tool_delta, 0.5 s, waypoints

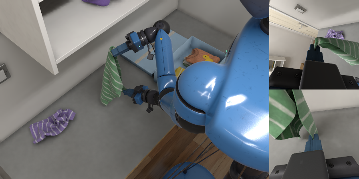R -27 1218 928, -77 41 49, 54 0 84, 2. L -72 902 902, -89 39 -25, 26 87 42, 2. Base. Camera 1333, 1 79 61, 100 -1 0

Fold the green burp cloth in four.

R503514493514493495498 L491499505491506507498 B500500500
